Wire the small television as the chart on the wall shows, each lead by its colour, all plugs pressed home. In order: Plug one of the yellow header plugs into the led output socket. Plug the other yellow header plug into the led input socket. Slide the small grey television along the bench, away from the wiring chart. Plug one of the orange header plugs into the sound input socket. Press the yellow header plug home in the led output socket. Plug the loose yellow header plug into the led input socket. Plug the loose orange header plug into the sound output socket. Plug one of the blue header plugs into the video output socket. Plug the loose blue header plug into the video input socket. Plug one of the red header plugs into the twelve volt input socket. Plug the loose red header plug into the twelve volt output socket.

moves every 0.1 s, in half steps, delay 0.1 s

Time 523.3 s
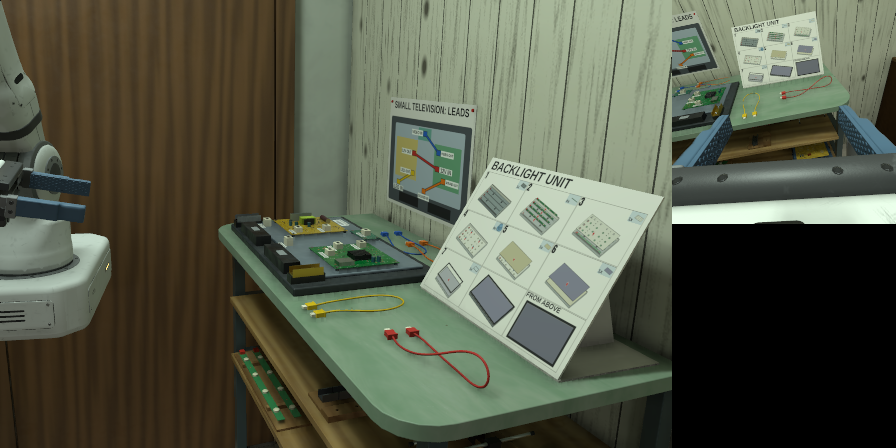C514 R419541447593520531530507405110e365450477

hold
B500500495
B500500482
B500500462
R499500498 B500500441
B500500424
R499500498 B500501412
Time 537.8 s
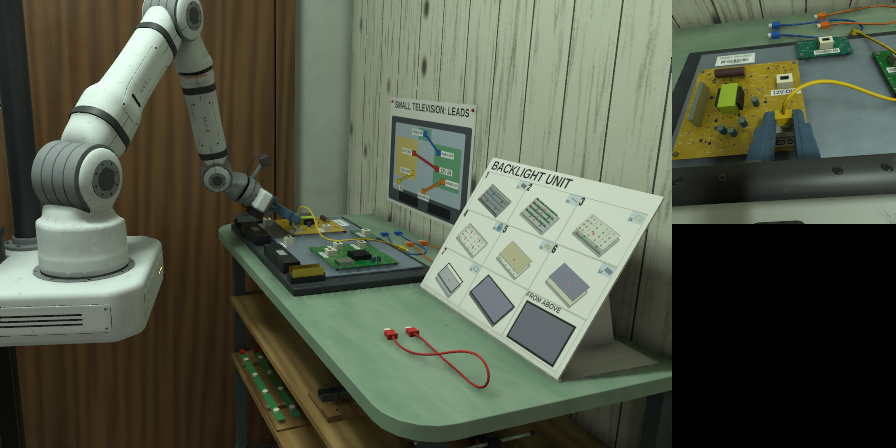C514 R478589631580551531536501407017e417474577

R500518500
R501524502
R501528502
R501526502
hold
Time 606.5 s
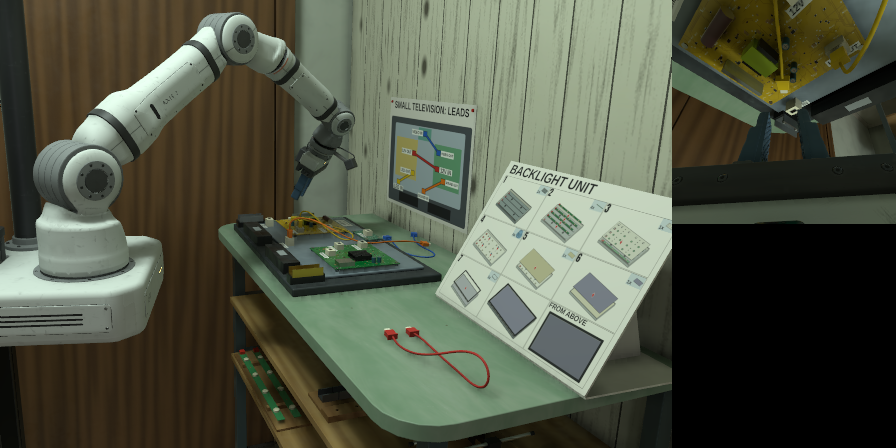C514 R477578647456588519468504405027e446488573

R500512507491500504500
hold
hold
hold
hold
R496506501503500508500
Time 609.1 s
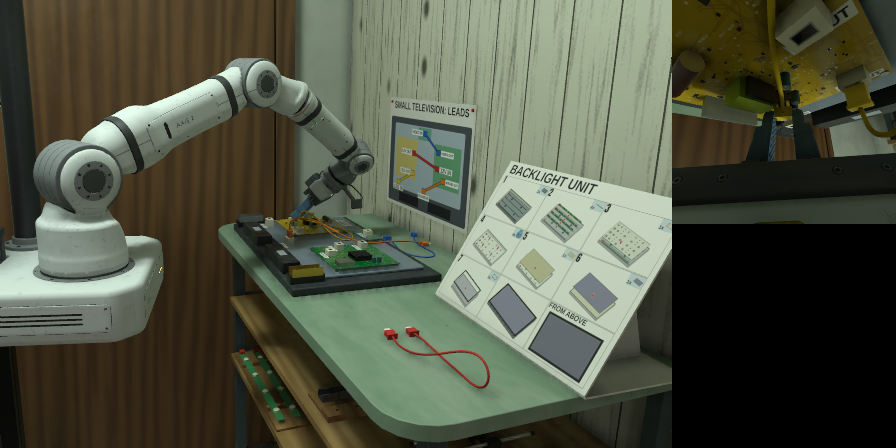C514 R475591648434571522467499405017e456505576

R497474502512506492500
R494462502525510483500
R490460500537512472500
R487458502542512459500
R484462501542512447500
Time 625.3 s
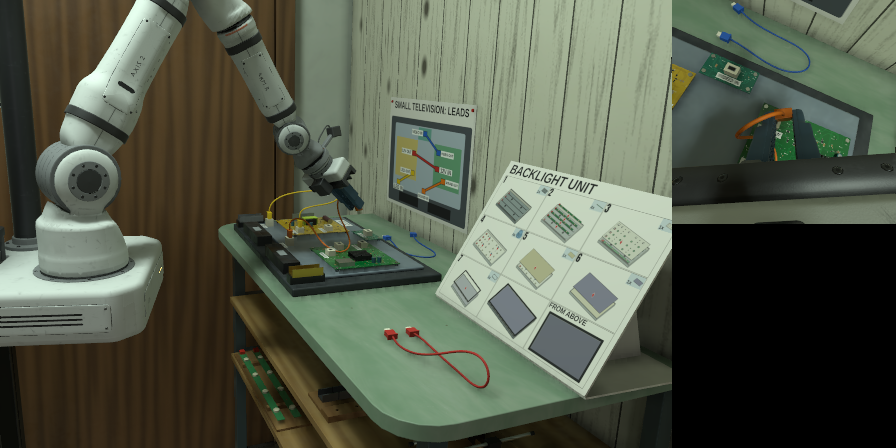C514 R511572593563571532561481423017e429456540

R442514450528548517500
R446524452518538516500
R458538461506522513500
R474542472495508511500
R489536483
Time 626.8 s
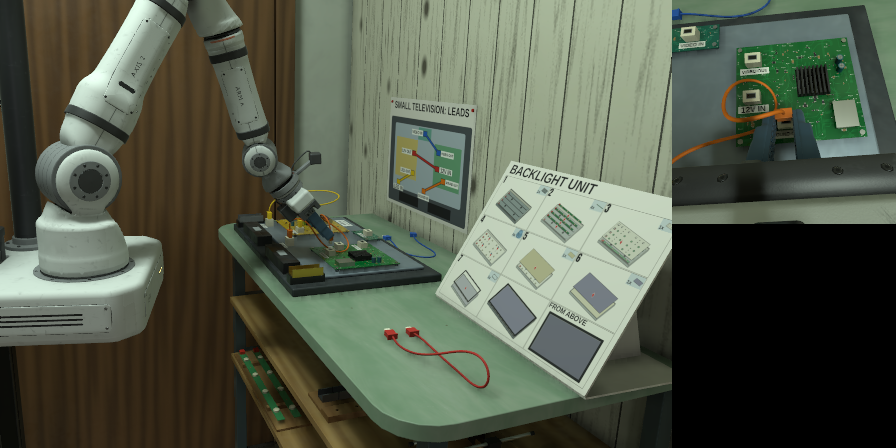C514 R498586580562575522534499406017e431458543

R500512500
R500512500
R500510500
R500512500
R500514500
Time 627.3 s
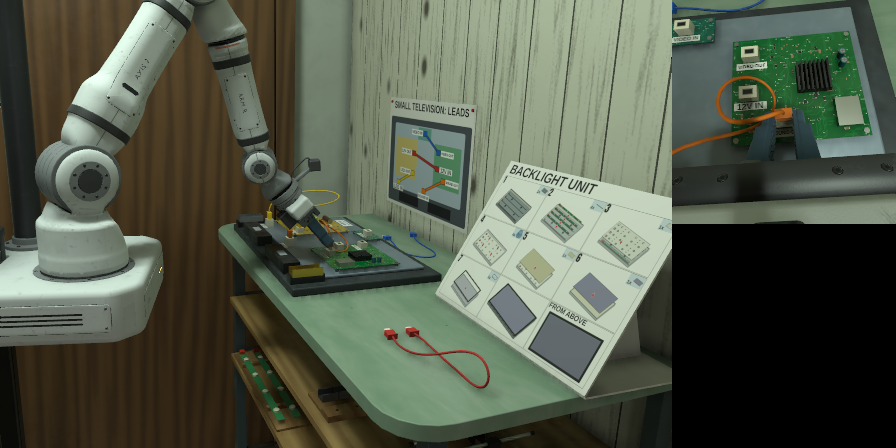C514 R498589580563575522534499406017e434460545

R500520500
R500524500
R500524500
R500518500
hold
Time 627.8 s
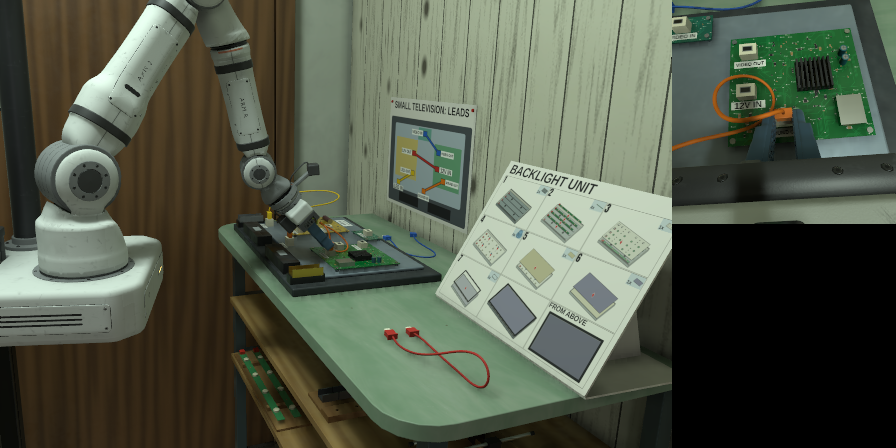C514 R498591580564573523534499406017e435461546

R498510501
R497504499
R497498499
R497492499
hold
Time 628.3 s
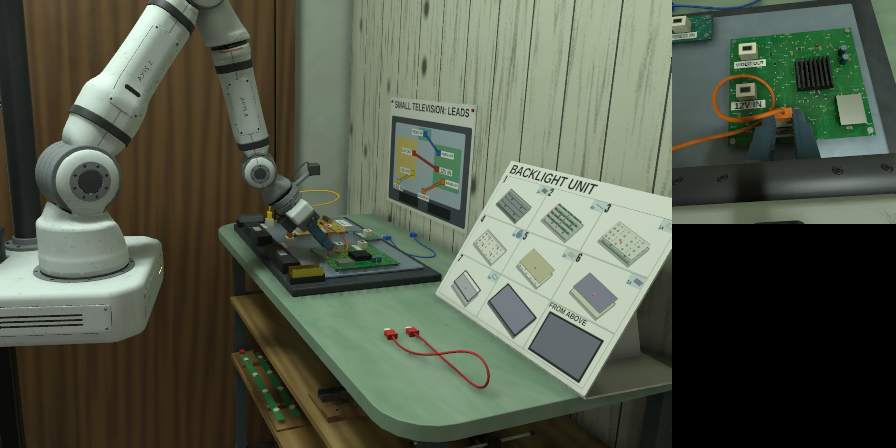C514 R498591580563575522534499406017e435461545

hold
R497498499
R497504499
R497512499
R497516499
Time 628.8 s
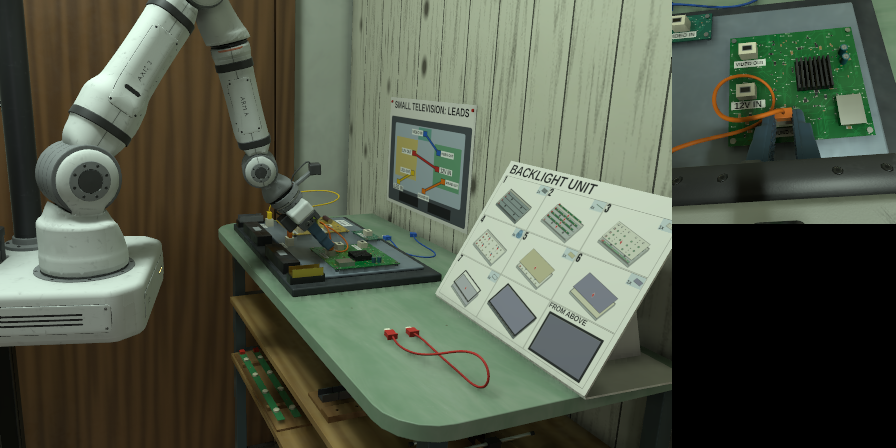C514 R498591580563574522534499406017e435461546

R497510499
R497506499
R497504499
hold
hold
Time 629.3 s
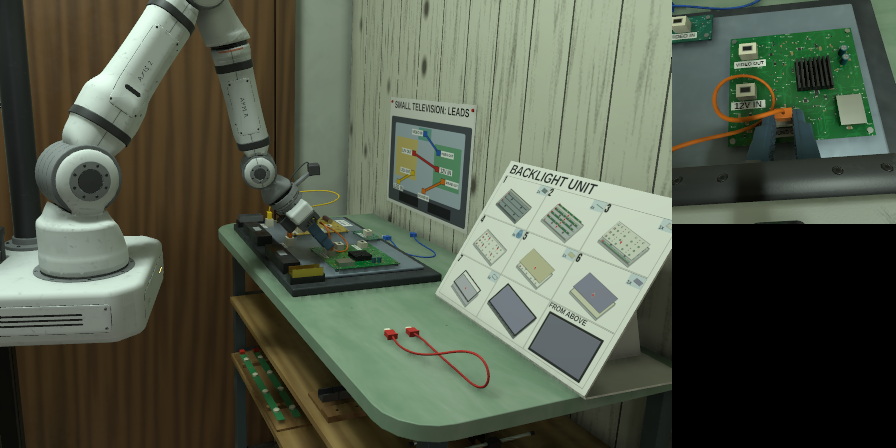C514 R498591580563574522534499406017e435461546

R500500500500500500500
hold
hold
hold
R500500500500500500511
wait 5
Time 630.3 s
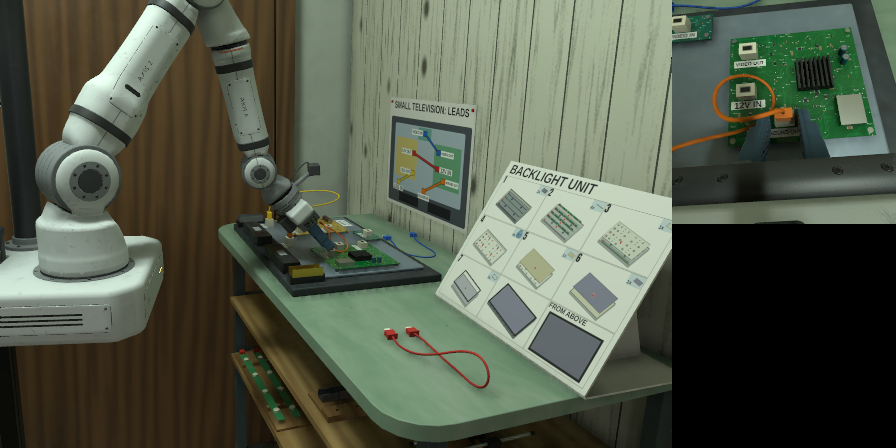C514 R498591580563574522534499406028e435461546

R497496499
R488486496
R477472491
R464452486501500497500
R468434495503496493503
R490416521504488485500
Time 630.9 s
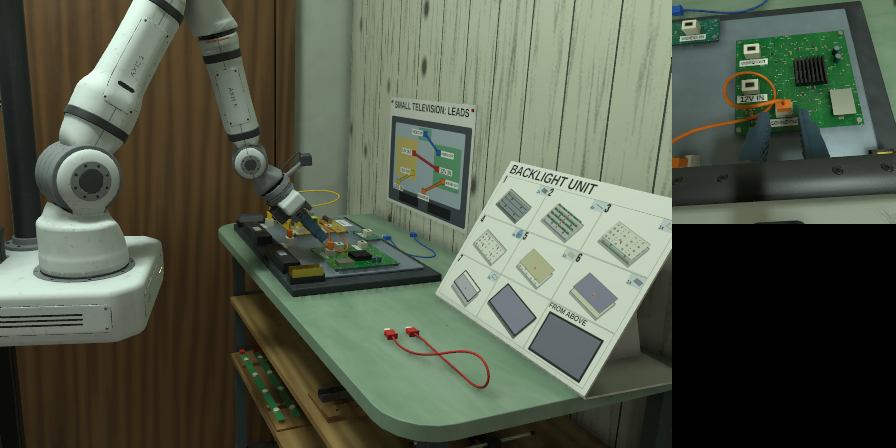C514 R493584578564573523534499406028e429457542

R518416544501476477500
R536436553490458468500
R539462551478444464500
R540478548471438461500
R537484547470438460500
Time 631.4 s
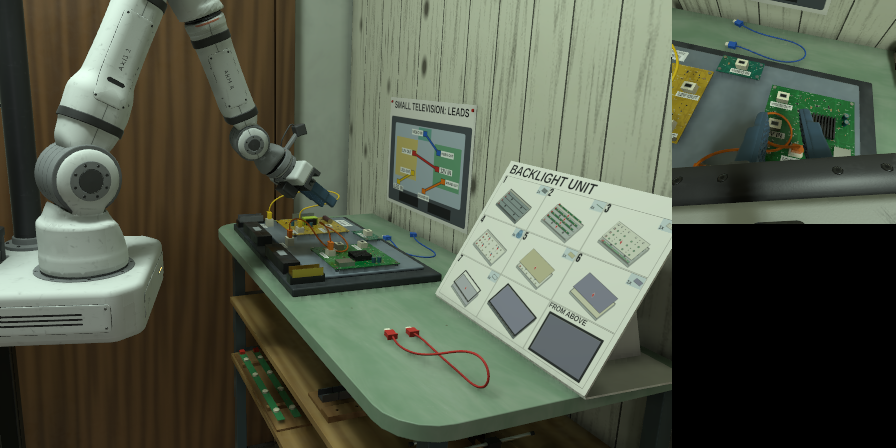C514 R498568589570560539560481423031e422452536

R536488546472438459500
R535492544473436458500
R534496542473436458500
R533496541474438455500
R531498542476438454500
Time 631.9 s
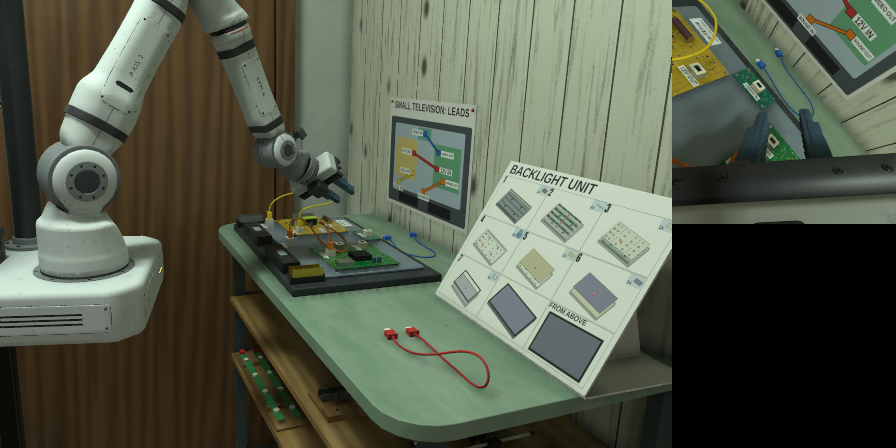C514 R508566601560547564574436478031e434458538

R530500540478436454500
R529502539480436453500
R528502537482436452500
R526502538483438451500
R526504538485438450500
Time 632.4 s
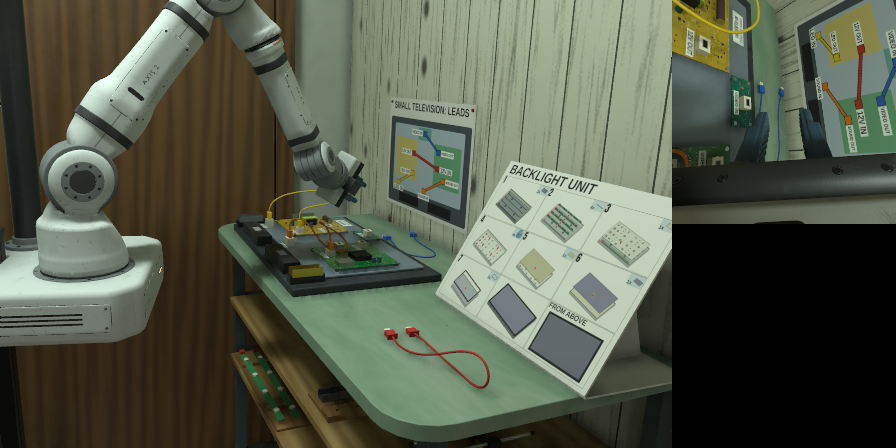C514 R516566611537540584539412525031e448466539

R525506536485438450500
R522506536487436449500
R521506534486438447500
R521508534486438447500
R521508534487438449500
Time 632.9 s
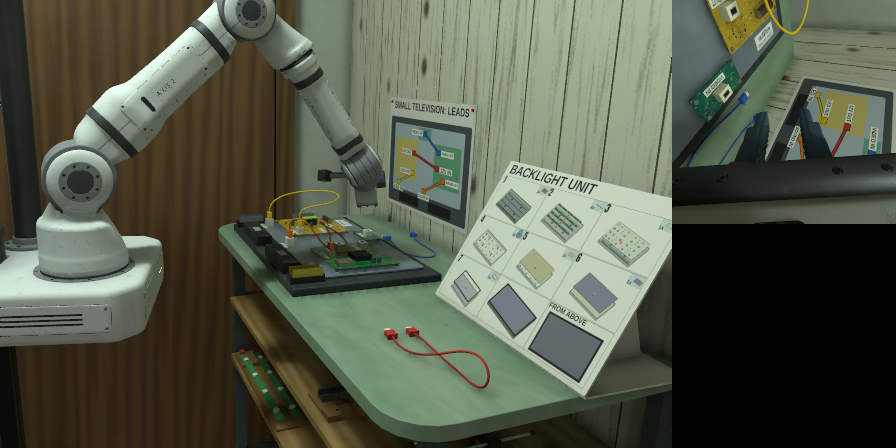C514 R522568620507542591478412542031e459476541

R520510533488438447500
R519512531487440446500
R517514532486440447500
R518514534486440447500
R518518534483440446500
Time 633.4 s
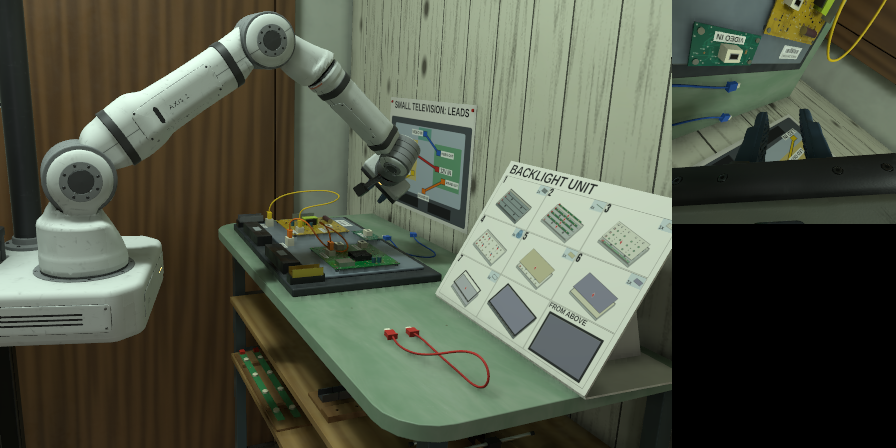C514 R527571628482556581423441524031e467489547

R518520534483442446500
R518522534481442448500
R521528534481442448500
R522532536479444449500
R519536535480448453500
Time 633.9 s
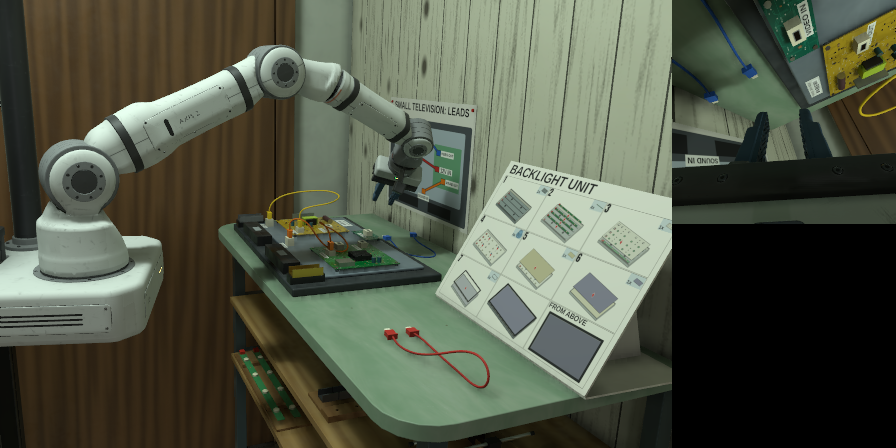C514 R532578637477578558403483483031e470503557

R520540533481458462500
R520546530490474475500
R517546525495488486500
R510538515
R505524507
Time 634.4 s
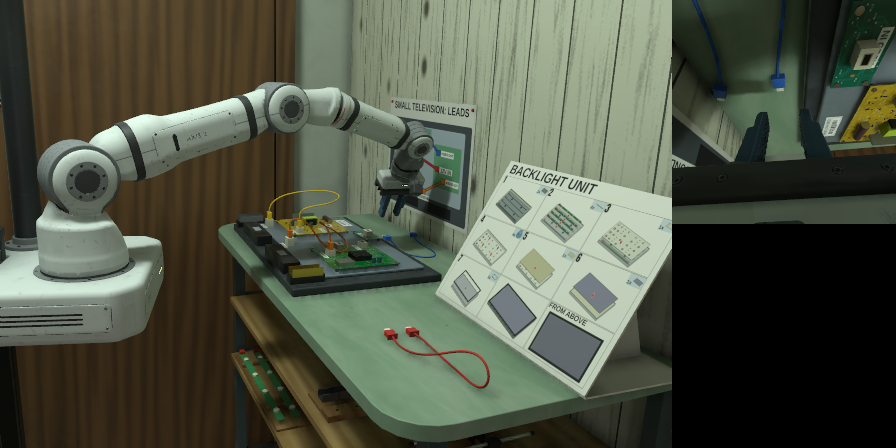C514 R536588644482587546407500463031e471519565

hold
R500502500
hold
hold
R500508500507498503500
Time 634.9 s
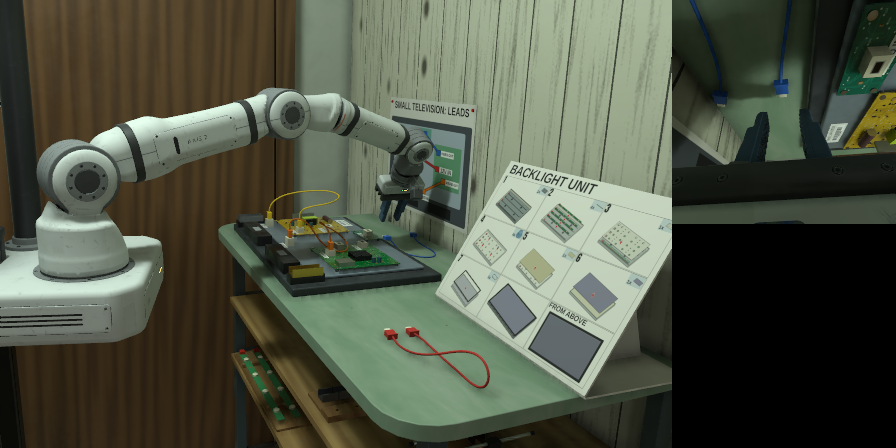C514 R536590644482587546407500464031e472520565

R499516503513498505500
R501530504521498510500
R499534506525498512500
R499536506525498512500
R497532507524498510500
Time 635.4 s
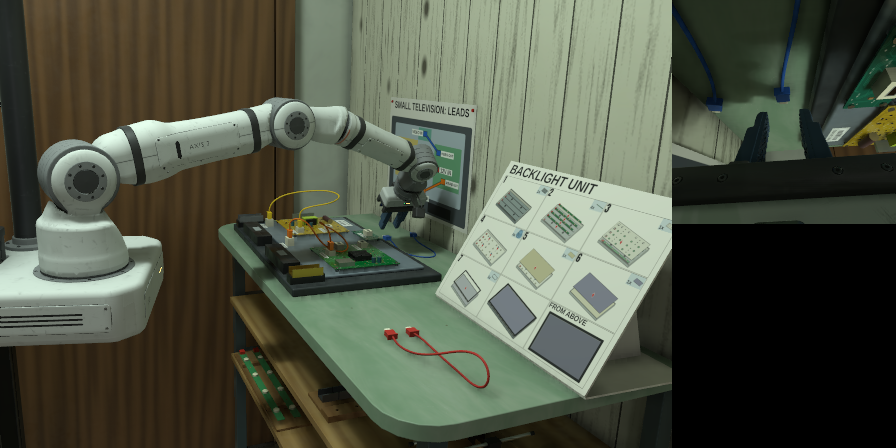C514 R536596645476578558408500462031e474524563

R497528507519498506500
R496524505512500504500
R498516504507500503500
R499512503
hold
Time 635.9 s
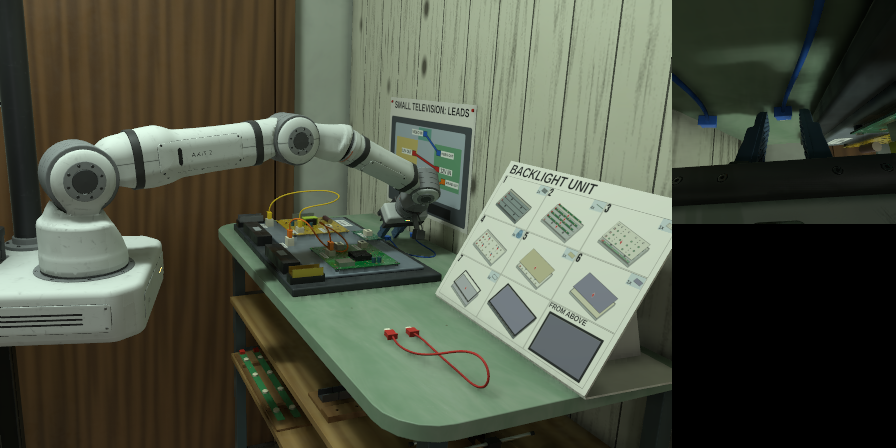C514 R536602646472569567408500461031e477533562

R498502501
hold
hold
hold
R499500498494500499500
R499500498493500497469
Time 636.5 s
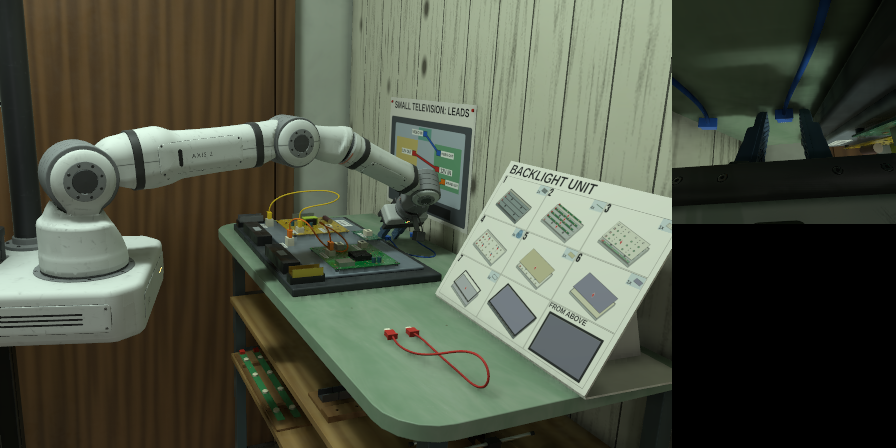C514 R536603646472569567408500461031e477532562

hold
hold
hold
R499500498
hold
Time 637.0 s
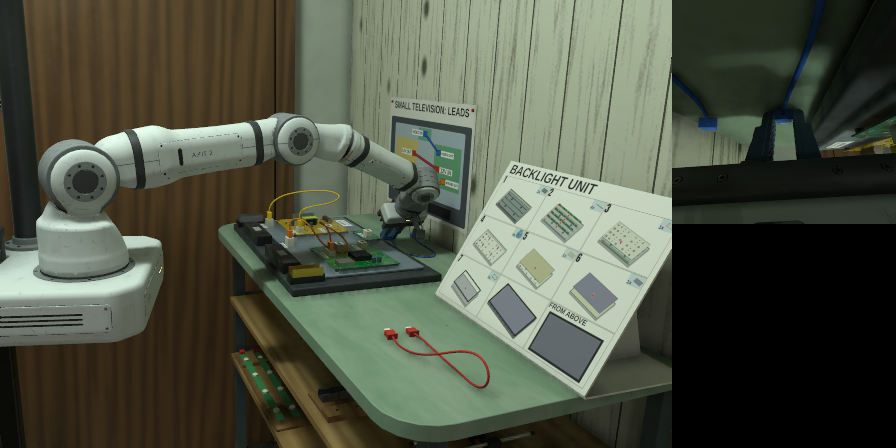C514 R536603646473571565408500461017e476532562

R500496500
R501482497501500502500
R502464492504500502500
R505440472504502495500
R505424451501502484500
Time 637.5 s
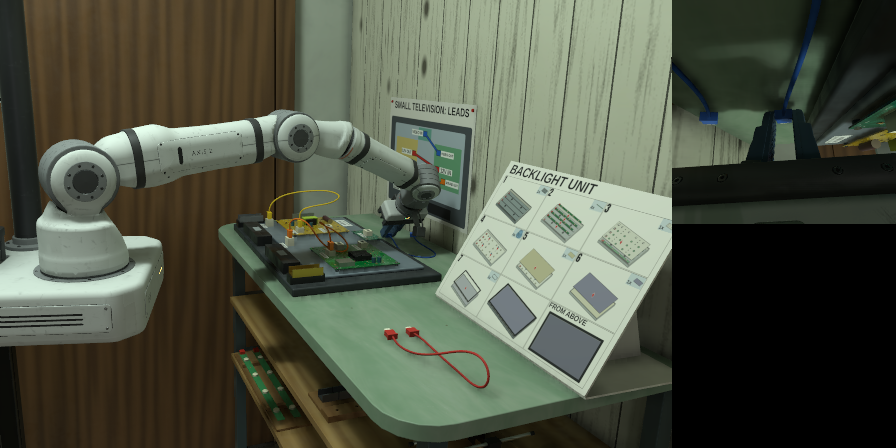C514 R536598645472570566408500461017e476525560

R504418425497500471500
R501428405495498460500
R495444397491492451500
R491456397487488446500
R485466404482484445500
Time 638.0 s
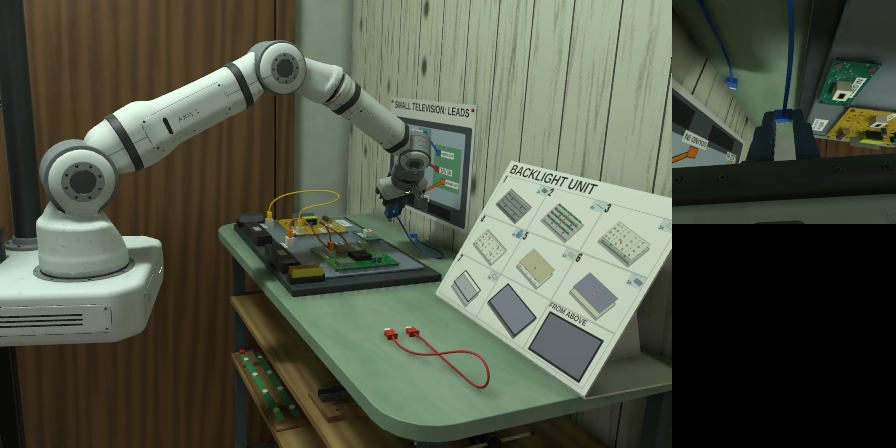C514 R537582626492576564411524460017e468494551

R485472406479482444500
R480478410474480445500
R477480414473478446500
R474482419468476447500
R472484420467474448500
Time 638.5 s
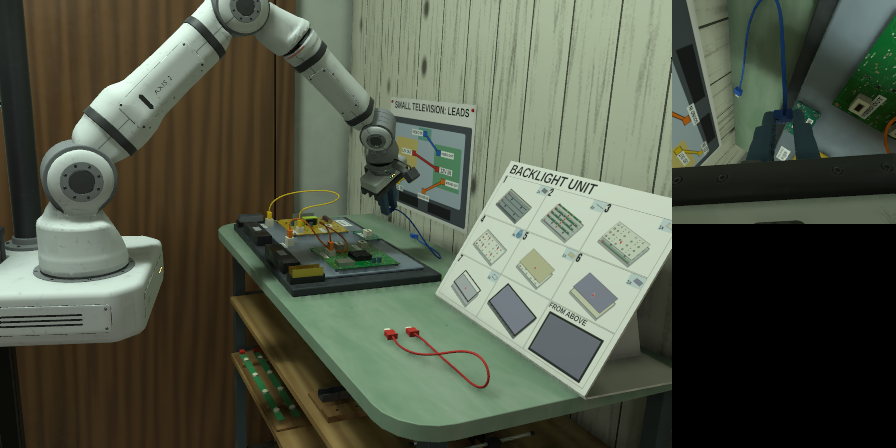C514 R531574601525584549442553438017e449467539

R467486423464472452500
R465488424463472457500
R469492441469478465500
R475496456476484475500
R477498467479486480500
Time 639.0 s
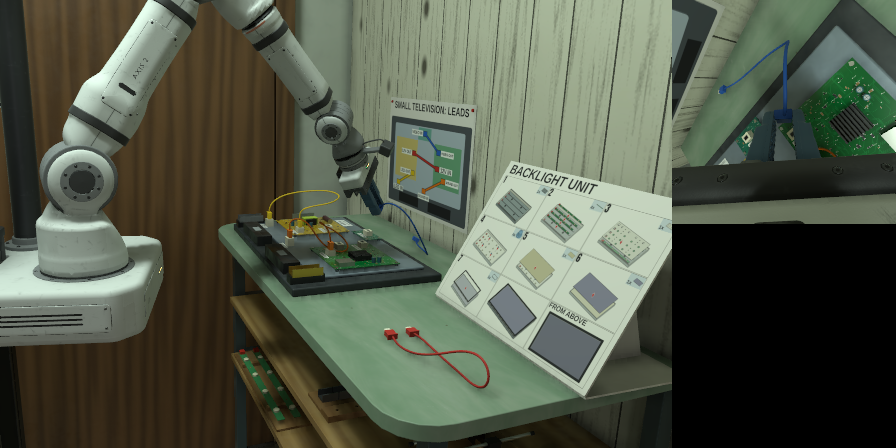C514 R523571583547582533478547415017e436457533

R480498467482486484500
R483498475487490487500
hold
hold
R502502499
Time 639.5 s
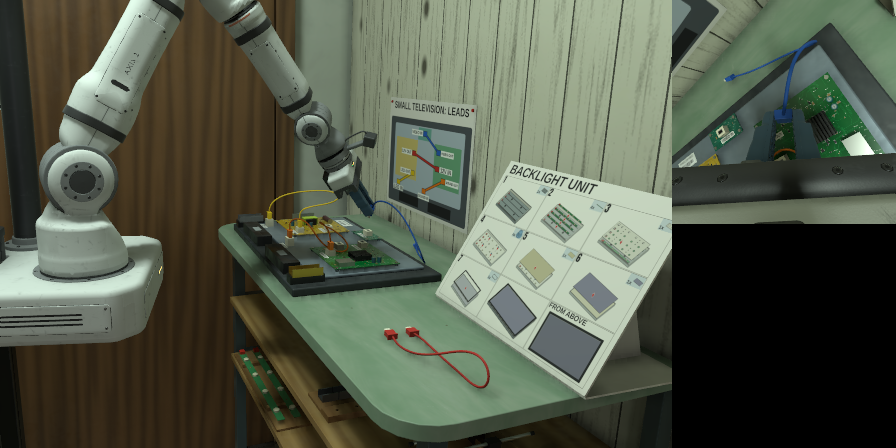C514 R520570578553580528489539409017e433455532

hold
hold
R491498494495496496500
R467494469480486485500
R441490449465474473500
